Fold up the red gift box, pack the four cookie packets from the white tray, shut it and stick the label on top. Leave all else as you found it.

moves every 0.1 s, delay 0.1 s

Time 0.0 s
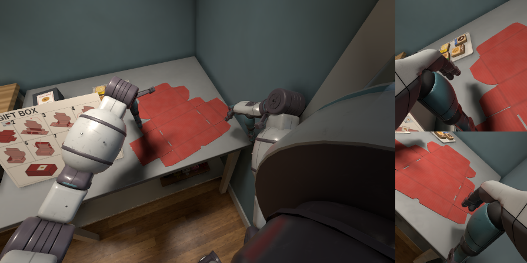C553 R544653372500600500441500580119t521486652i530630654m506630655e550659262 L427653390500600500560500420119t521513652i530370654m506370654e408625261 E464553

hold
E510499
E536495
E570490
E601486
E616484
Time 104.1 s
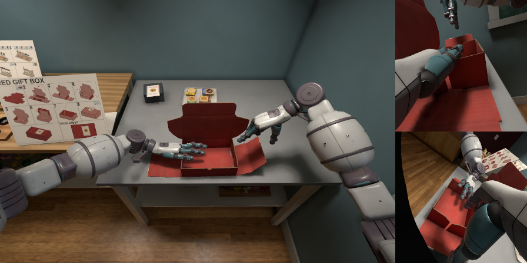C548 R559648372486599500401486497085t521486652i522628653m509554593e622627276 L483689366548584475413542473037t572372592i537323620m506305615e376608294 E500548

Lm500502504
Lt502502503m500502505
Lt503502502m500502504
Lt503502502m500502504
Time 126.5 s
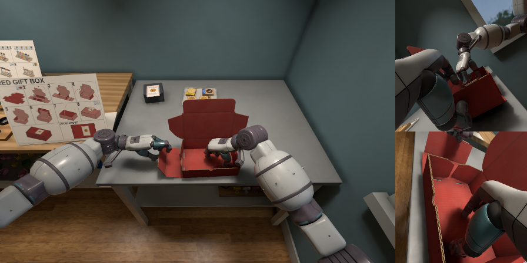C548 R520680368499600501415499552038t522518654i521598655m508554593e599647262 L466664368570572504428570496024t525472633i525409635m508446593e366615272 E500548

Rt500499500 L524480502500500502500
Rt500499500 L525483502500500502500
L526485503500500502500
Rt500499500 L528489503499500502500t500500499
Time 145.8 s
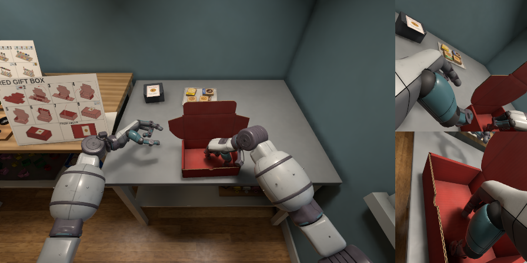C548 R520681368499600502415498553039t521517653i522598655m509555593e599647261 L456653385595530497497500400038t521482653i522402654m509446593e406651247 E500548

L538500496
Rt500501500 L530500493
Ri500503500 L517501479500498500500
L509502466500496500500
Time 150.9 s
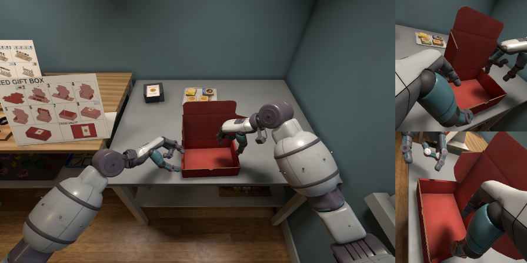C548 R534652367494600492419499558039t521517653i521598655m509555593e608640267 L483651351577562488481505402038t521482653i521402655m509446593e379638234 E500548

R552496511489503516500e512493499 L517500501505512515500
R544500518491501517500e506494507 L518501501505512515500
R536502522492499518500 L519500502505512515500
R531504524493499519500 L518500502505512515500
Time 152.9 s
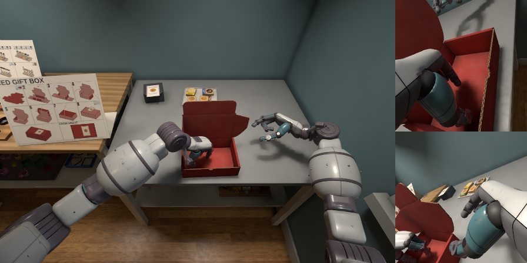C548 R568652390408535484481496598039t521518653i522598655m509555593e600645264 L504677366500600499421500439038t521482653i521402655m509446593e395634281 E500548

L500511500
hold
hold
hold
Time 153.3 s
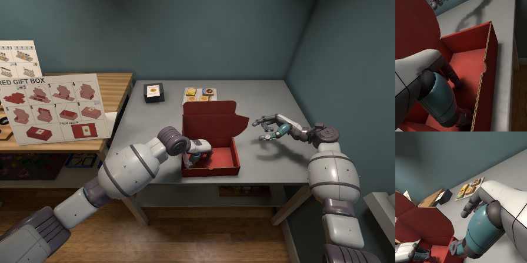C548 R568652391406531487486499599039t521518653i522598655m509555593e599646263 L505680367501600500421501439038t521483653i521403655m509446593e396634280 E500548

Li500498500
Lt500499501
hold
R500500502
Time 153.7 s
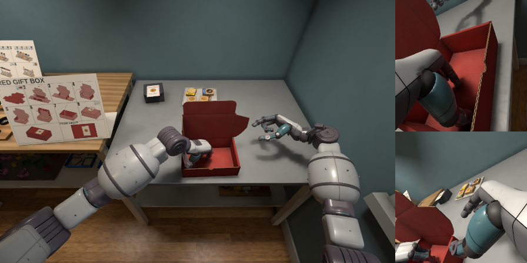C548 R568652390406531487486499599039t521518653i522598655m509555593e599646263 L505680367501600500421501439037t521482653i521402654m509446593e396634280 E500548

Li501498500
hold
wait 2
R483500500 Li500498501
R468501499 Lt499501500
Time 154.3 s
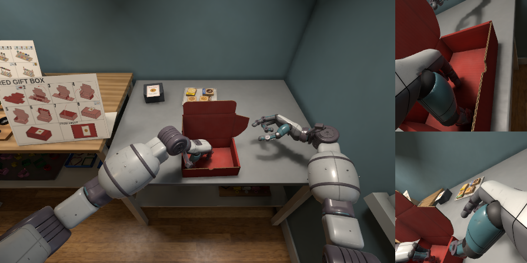C548 R568653390406531487486499599039t521518653i522598655m509555593e599646263 L504680367500600500421500439037t522482654i522402654m509446593e396634280 E500548

R463501496
R472500492
R484501479500502500500
R493502467499504500500 L500510500
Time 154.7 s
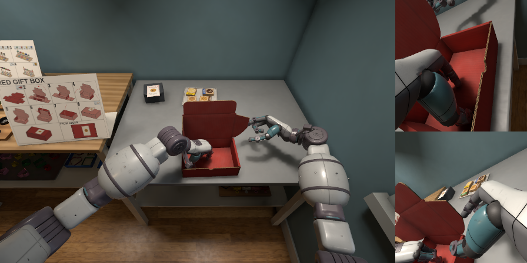C548 R556652388406531487486499599039t521518653i522598655m509555593e594650259 L505680367501600500421501439037t522482653i521402655m509446593e396634280 E500548

R494503462499506500500e489513452 Li500497500
R487504466500507501500e483513454 Li500496500
R475503474500507501500i500496500e477512459
R467502481500508501500i501495500
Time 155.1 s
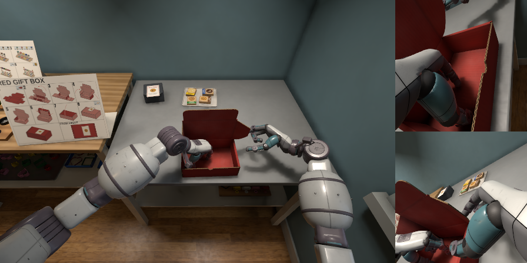C548 R552653375405532495495500600040t521518653i521602655m509555593e589655242 L504680367501600500421501439038t521483653i522403655m509446593e395634280 E500548

R462498492500511500500i501495500e473509470
R460497501500513500500i501494499e485505475 Li500495501
R461496512500514500500e497501485 Lt500499500
R464498520500514501500i501498500e500500495
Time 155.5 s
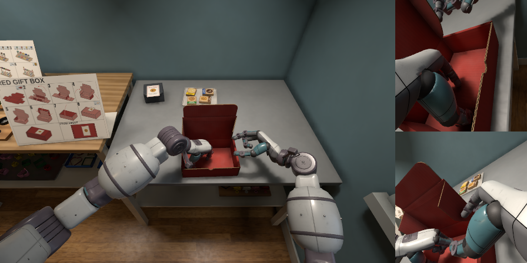C548 R539652371406532510510500599038t521517653i521597654m509555593e581658228 L505680367501600500421500439037t521482653i522403655m509446593e396634280 E500548

R472499524500513501500e498500503
R479502524500511501500i500501501e495501507 Li499495500
R487502520500507500500i500502500e494501510
R493503515i499503500
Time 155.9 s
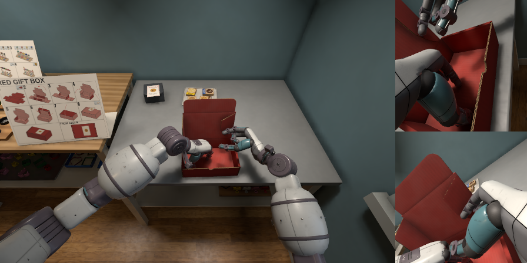C548 R527651379408531526527500596037t521518653i522594654m509555593e581658228 L505680367501600500421501439037t522482653i522403655m509446593e396634280 E500548

R498502509i499504500 Li499494500
R499502505
Ri500505501
R501502500500499500500i500506501
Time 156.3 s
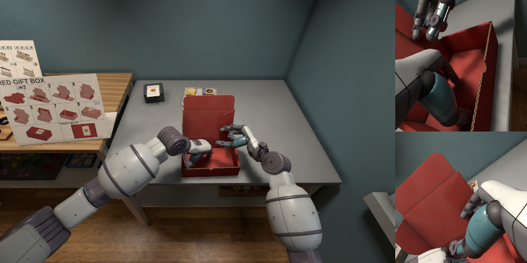C548 R525652383409531528530499595037t521518653i522595654m509555593e579658231 L505680367501600500421501439037t521482653i521402655m509446593e396634280 E500548

R505501491500497500500 Lt500501500i500494500
R512500482500494500500
R523500477500489500500i499504500
R534500478500484500500 Lt499501500
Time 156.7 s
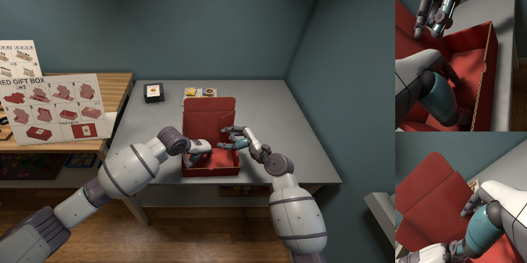C548 R527652378408531525526499596039t521518653i522599655m509555593e584657228 L505680367501600500421501439037t522482653i522402655m509446593e396634280 E500548

R546501488499483500500e552481510 Li499495500
R550501498499484501500i500500499e541483518
R534500503500490501500i500498499
R515500503i500497499
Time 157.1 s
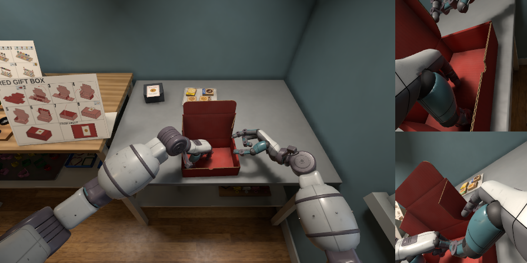C548 R543652372405531506506500600040t521518653i521601655m509555593e603650231 L504680367501600500421501439037t521482653i521402654m509446593e395634280 E500548

Ri500498500
hold
Li500494500
hold
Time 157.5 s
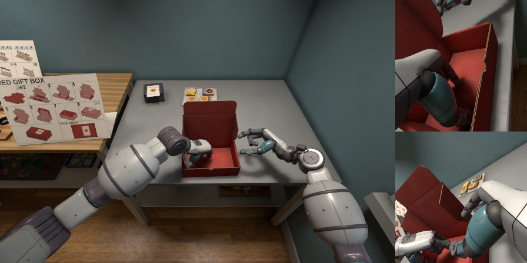C548 R547652372405531503502499600039t521517653i521599654m509555593e606649232 L505680367501600500421501439037t521482653i521402654m509446593e396635280 E500548

hold
R500502501
hold
Lt499501501
hold
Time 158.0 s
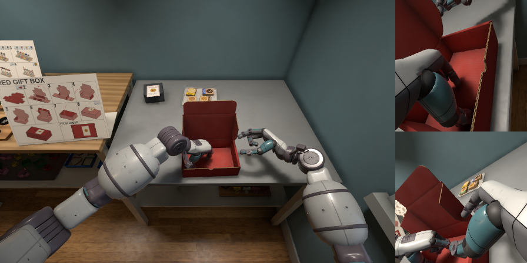C548 R547652372405531503502499600039t521517653i521598654m509555593e606649232 L505680367501600500421500439038t521482653i522402654m509446593e396634280 E500548

Lt500502501
Lt500500501i500498500
R511498501500500499500t500503500i500496500 L499499498500501500500t500496499i500504500m500500499
R531491501t500507500i501493500 L499481496500503500500t501491499i501509500m500500496
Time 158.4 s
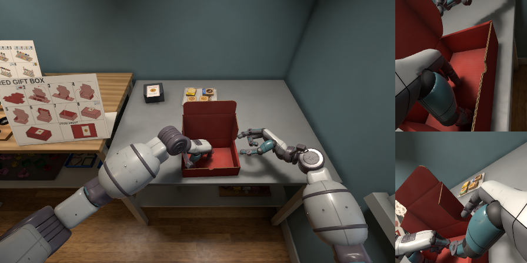C548 R547652372405531502502499600039t521518653i521598654m509555593e606649232 L505680367500600499421500439038t521482654i521399654m509446593e396634280 E500548

R544485502503502495500t500510500i501490500 L499462495501505500500t501489498i502514499
R544484504506504490500t500511500i501490500 L499450494501506500500t500489499i501512499m500500496
R535490504508506487500t500505500i500498500 L494458491500508500500t499503501i499498501m500500503
R527493506509507486500i500497500m500500499 L487470491501513500500t499503501i499498501
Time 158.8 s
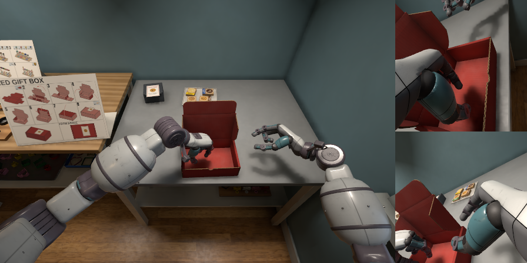C548 R563647373408540508506493600022t521528653i522587654m509555593e613645231 L504665364500600501417500445020t522470652i523413653m509446588e392631283 E500548

R522495506509507485500t500498500i500499500m500500499 L480483491502517500500t500500501i500501501
R520495507509507485500t500502500i500496500m500499500 L476492492502518501500t500496500i501505500
R520495507509507485500t500504500i500497500m500500501 L476497492502518501500t500495500i501505500
R521495507509507485500t500501500i500500501 L477499492502518501500
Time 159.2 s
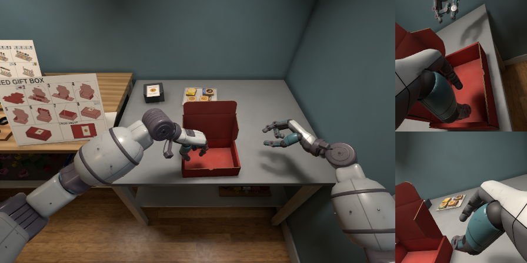C548 R573645376420555523512478597020t521529653i522585655m509554593e618643228 L496659361499600505406501465021t522471653i523413655m509446592e384623284 E500548

R514497504506504490500t500504499i500496499m500500499 L484500494501512501500t500493499i500506499m500500498
R505500501503502495500t500501500i500499500m500500499 Lt500501500i499500500m500500501
Ri500497499 L499501500499501500500t500497499i500504499m499500500
R500501501500500500500t501504499i501494499m500500498 Lt500502501i500499501m500500502
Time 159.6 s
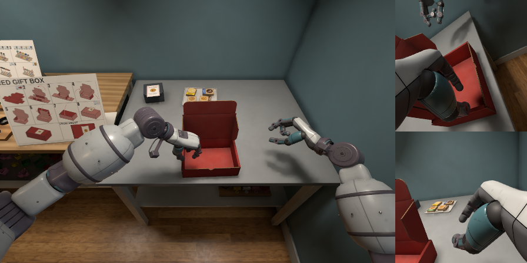C548 R578644378428563531514469594016t521532653i523583654m509554592e619642226 L491658359499600507403501478015t522467653i523416654m509446592e378619284 E500548

Rt500500501i500500501m500500501
R500501500t500501500i500500501m500500501 L500501499
R500500500t500499501i500503501 L500500500
R500499500i500501500 L499499500500501500500
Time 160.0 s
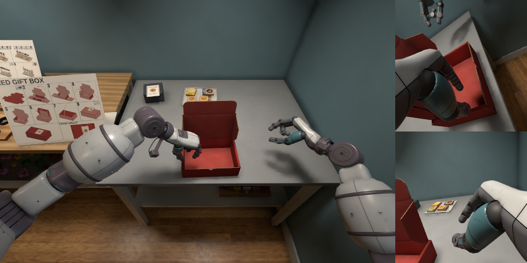C548 R578644378428562531514470594014t522533653i523582655m509554592e619642226 L491658359499600507402501478017t521468654i523416655m509446593e378619284 E500548

R501498501501501499500 L496498500501502500500
R506497502503503495500 L490500497502507501500
R513496504506505489500 L483502495503513501500
R519495506508506486500 L483510494502513501500
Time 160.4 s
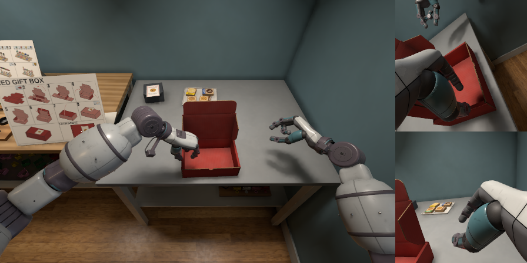C548 R580643379432565535515466593015t522533653i523583655m509554593e619642226 L488658359499600509401500485017t521468654i523416655m509446593e376618283 E500548

R520495507509507485500 L488520496501508500500
R520496507509507485500 L495528498500504500500
R520496507510507485500 L498530500
R520496507510507485500 L500522500
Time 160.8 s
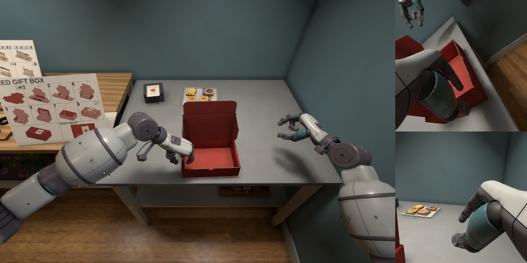C548 R589641383450572549515452586015t522533653i523583655m509554593e619642225 L484666358500599511400500496017t521468654i523416655m509446593e374617281 E500548

R520497507509507485500 L500511500
R520496507509507485500
R520496508509507485500
R519497508509507485500
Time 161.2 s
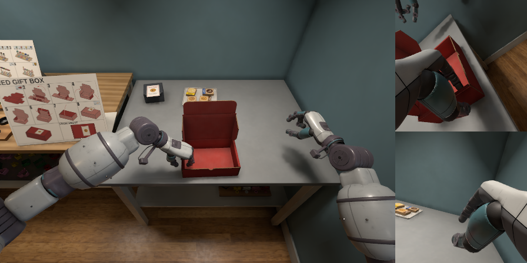C548 R598639386471572562511438578015t522533653i523583655m509554593e616644223 L484670358500599511400500496017t521468654i523416655m509446593e374618280 E500548

R519497508510507485500e483510500
R520497507510507485500e483510500
R520497507509507485500
R515497506507506488500
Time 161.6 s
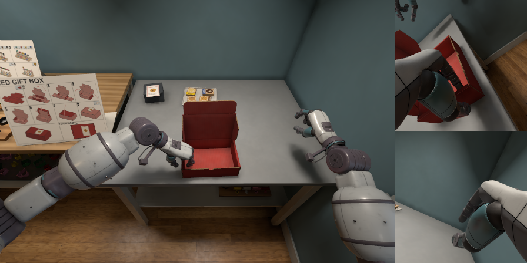C548 R607637390492567574503426568015t522533653i523583655m509554593e611647223 L484670357500599511400500496017t521468654i523416655m509446593e374618279 E500548

R507500503
hold
hold
hold
hold
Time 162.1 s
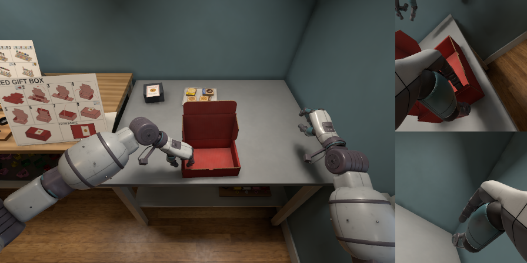C548 R610637391500564577500423564015t522533653i523583655m509554593e607648223 L484670357500599511400500496017t521468654i523416655m509446593e374618279 E500548

R500500500
R500499500 L500499500
hold
R500499499
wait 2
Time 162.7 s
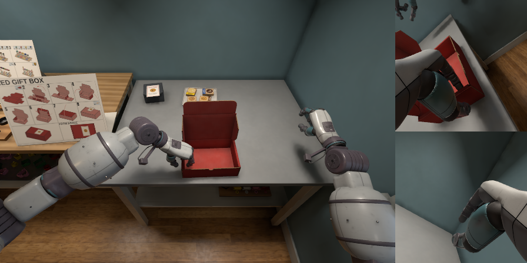C548 R610636391500564577500423564015t522533653i523583655m509554593e607648223 L484670357500599511400500496017t521468654i523416655m509446593e374618279 E500548

hold
Lt500495500i501505500
Lt500493500i501507500
Li501507500
Lt500494500i501507500
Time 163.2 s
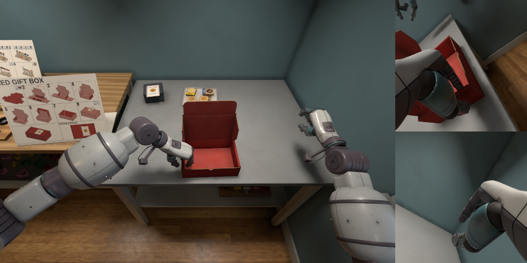C548 R610636391500564577500423564015t522533653i523583655m509554593e607648223 L484670357500599511400500496009t522463654i524421655m509446593e374618279 E500548

Lt500495500i501507500
Lt500495500i501507500
Lt500494499i500503499
Lt500494499i500500499
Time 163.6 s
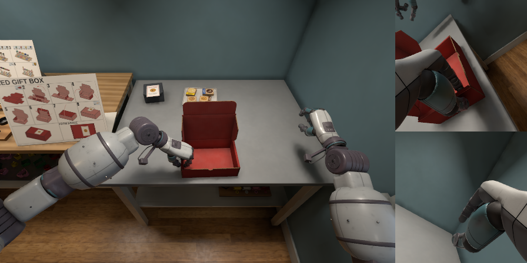C548 R610636391500564577500423564015t522533653i523583655m509554593e607648223 L484670357500599511400500496000t522457654i525428656m509446593e374618279 E500548

Lt500497499i500505499m500500499
Lt500492498i501513497m500500497
Lt501487495i503519494m500501496
Lt501484494i503518493m500501496
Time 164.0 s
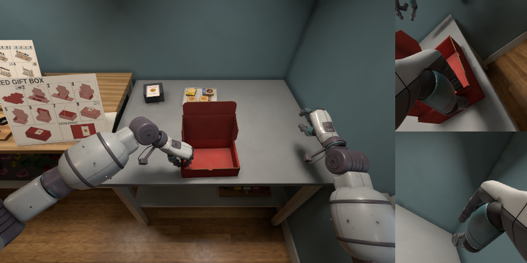C548 R610636391500564577500423564015t522533653i523583655m509554593e607648223 L484670357500599511400500496000t522456653i524430655m509446591e374618279 E500548

Lt501483494i503518493m500500496
Li503517494m500500496
Lm500500496
Lm500500496
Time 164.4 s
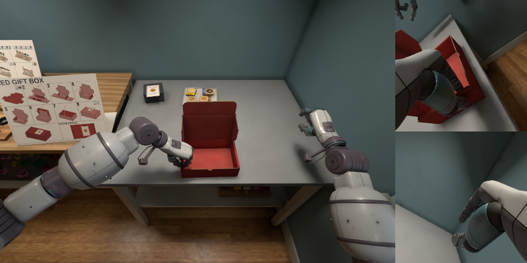C548 R610636391500564577500423564015t522533653i523583655m509554593e607648223 L484670357500599511400500495000t522456653i524431655m509447586e374618279 E500548

hold
Lm500500496
L503500502500501500500
L507500507500502500500
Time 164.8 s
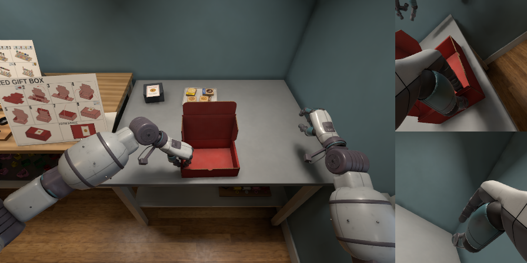C548 R610636391500564577500423564015t522533653i523583655m509554593e607648223 L484670357500599511400500496000t522456653i525431655m509446581e374618279 E500548

L514500515500504500500m500498498
L521500525500507501500
L528500531500509500500
R500501501 L531499534500509500500
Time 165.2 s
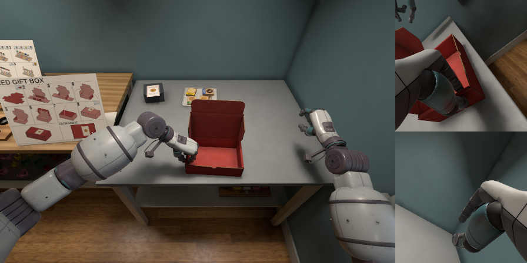C548 R610636391500564577500423564015t522533653i523583655m509554593e607649223 L491670365500599511400500503000t521456653i525432655m509445579e380619286 E500548

L531500534500509500500
L531499534500509501500
L530500534500509501500
L531499534501509500500
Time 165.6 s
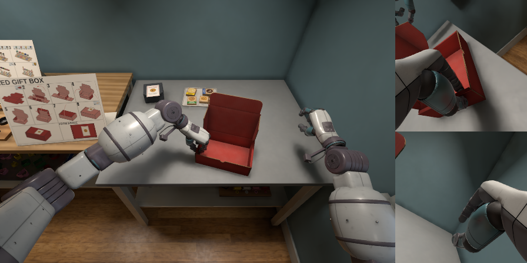C548 R610636391500564577500423564015t522533653i523583655m509554593e607649223 L503670378502599510401500516000t520456653i525432655m509445579e396619300 E500548

L531500533501509500500t504482495
L531499533501509500500
L530499533501509500500
L528500531501508500500
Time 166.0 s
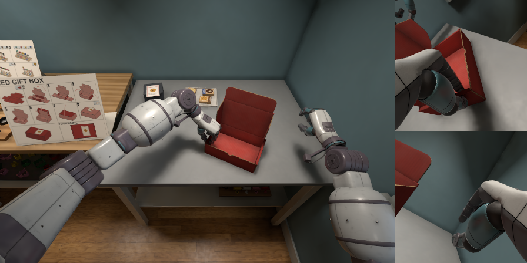C548 R610636391500564577500423564015t522533653i523583655m509554593e607649223 L515670392503599510404500529000t520455653i525432655m509445579e414615313 E500548

L523500526500506501500
L516500518501504501500
L509500511501503500500
L504500504501501500500
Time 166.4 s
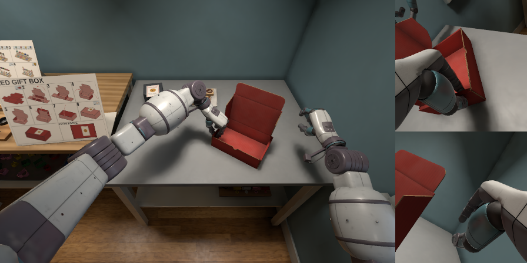C548 R610636391500564577500423564015t522533653i523583655m509554593e607649223 L524670402504599509407500537000t520455653i525432655m509445579e430610322 E500548

L501500501
hold
hold
Lt502491497i501508497
Lt500499500i500501500
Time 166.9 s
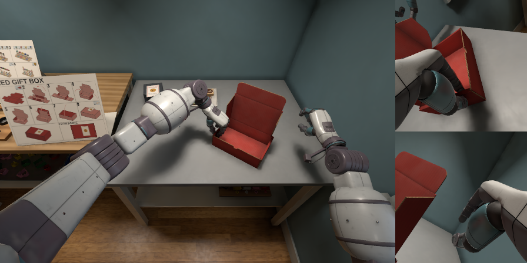C548 R610636391500564577500423564015t522533653i523583655m509554593e607649223 L524670402504599510407500537000t520456653i525431655m509445579e432609323 E500548

Lt500501500i500499500
hold
Lt501501500i500499500
hold
Lt501504499i500495499m500500501
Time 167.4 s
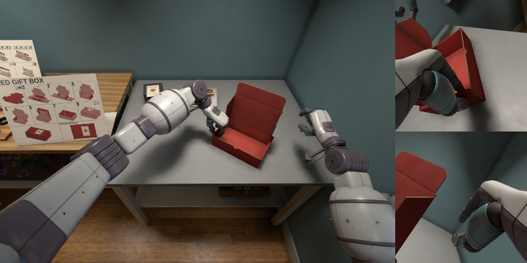C548 R610636391500564577500423564015t522533653i523583655m509554593e607649223 L524670402504599510407500537001t520458654i525429656m509445579e432609323 E500548

Lt501508499i498490499m500501506
Lt501510499i498488499m500501504
Lt501510500i498489500m500501508
Lt501510500i499490500m500500505
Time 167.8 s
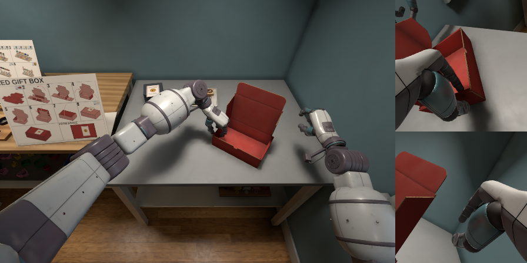C548 R610636391500564577500423564015t522533653i523583655m509554593e607649223 L524670402504599510407500537014t521466653i523419654m509446583e432609323 E500548

Lt500510500i499490500m500499505
Lt500511500i499490500m500500503
Lt500511500i499490500m499500504
Lt500511500i499489500
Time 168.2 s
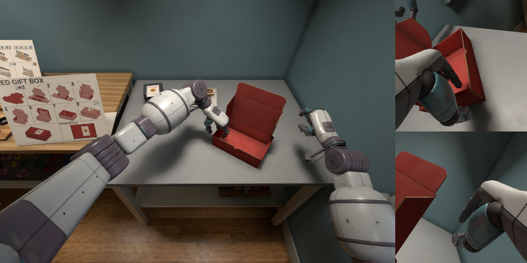C548 R610636391500564577500423564015t522533653i523583655m509554593e607649223 L524670402504599510407500537032t521479653i522406655m509446590e432609323 E500548

Lt500511500i500489500m500500502
Lt500511500i500489500
Li500492500m500500501
hold
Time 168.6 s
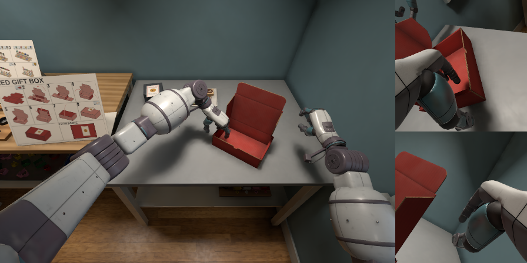C548 R610636391500564577500423564015t522533653i523583655m509554593e607649223 L524670402504599510407500537053t521492653i521392655m509446592e432609323 E500548

hold
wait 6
L500492500500504500500
L499479500500510500500
L496468504499512500500
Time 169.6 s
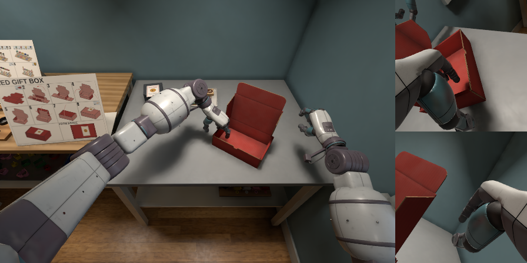C548 R610636391500564577500423564015t522533653i523583655m509554593e607649223 L525668402504599510409500540057t521495653i521389655m508446593e433609323 E500548

L492465509498508501500
L487470514497500501500e500478512
L482479520496490502500
L480487523495484502500
